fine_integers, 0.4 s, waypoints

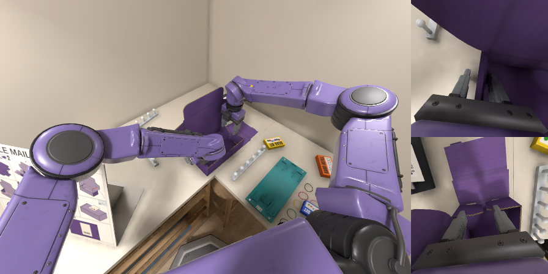R 552 -284 76, 2 0 -100, -91 -40 -2, 61. L 479 -76 27, 46 26 -85, 39 -92 -7, 42. Base. Head -18 50. Camera 118 -20 592, 61 -20 -76, -31 -95 0
55203,-28399,7618,-26224,17089,-317,6053,47922,-7566,2651,-28123,-5400,-7679,4152,0,0,0,-3141,8739

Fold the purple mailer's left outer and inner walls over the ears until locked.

55187,-28600,6524,-26351,17090,-20,6043,48427,-7242,1162,-26658,-4757,-8739,4151,7,0,-3,-3154,8753
